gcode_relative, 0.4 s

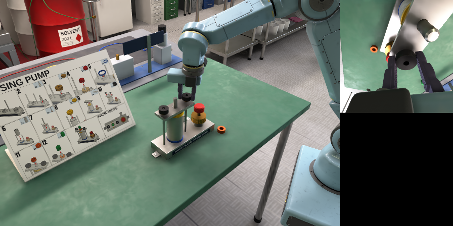R 552 94 183, 0 0 -100, 96 27 0, 31. Base. Camera 241 816 693, 38 -71 -59, -88 -48 0

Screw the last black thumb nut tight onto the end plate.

G91 G1 X1.3 Y11.5 Z-0.1 A-0.4 B0.2 C-42.7 S21.6
